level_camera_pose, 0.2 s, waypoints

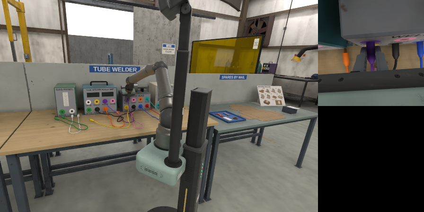R -272 408 1524, -20 87 45, 92 0 40, 16. Base. Camera 530, 1 28 96, 100 -5 0
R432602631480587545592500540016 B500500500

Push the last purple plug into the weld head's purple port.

R432602632480586547592500539000
